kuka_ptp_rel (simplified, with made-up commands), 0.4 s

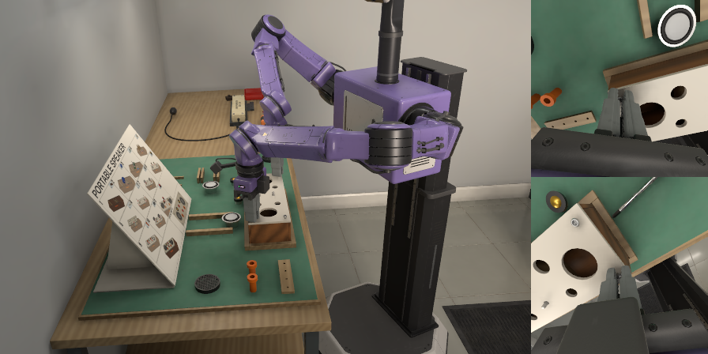R joints 139 31 50 128 -41 -70 137, 361 -97 103, 0 0 -100, -69 -73 0, 8. L joints 108 32 72 93 -46 -97 -140, 526 113 104, 1 0 -100, -73 -69 0, 8. Torso joints 690. Base. Camera 872 1084 732, -33 -83 -45, -92 39 -4

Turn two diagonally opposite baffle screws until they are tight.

R: PTP_REL {A1 -9.78, A2 5.33, A3 8.84, A4 -0.10, A5 -3.83, A6 -9.77, A7 -42.96}
R: GRIP(22.8)
L: PTP_REL {A1 7.61, A2 -2.97, A3 -10.05, A4 -0.08, A5 4.37, A6 8.01, A7 44.91}
L: GRIP(14.9)
